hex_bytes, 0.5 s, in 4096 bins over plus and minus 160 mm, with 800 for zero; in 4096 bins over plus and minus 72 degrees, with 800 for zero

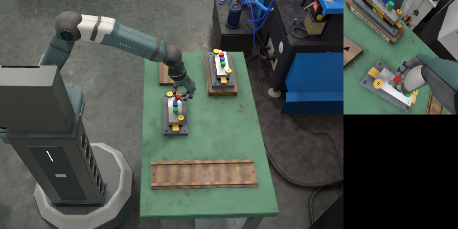R 36 1070 903, -37 93 2, 93 37 -5, 14, tips 16 31 124, 24 59 125, 6 61 125. Base. Camera 1171, 1 80 60, 100 -1 0

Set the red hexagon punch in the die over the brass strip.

80182D8117D58077FBFE6800800800800800800800800800800800800
